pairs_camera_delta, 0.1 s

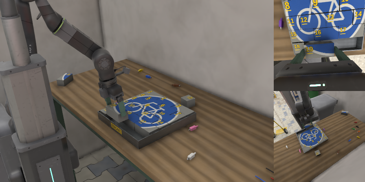R -87 73 1278, 19 84 50, 59 31 -75, 98. Camera 1555, -7 -90 -43

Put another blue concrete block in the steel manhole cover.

position x=+1 y=+14 z=+7 grip=-10
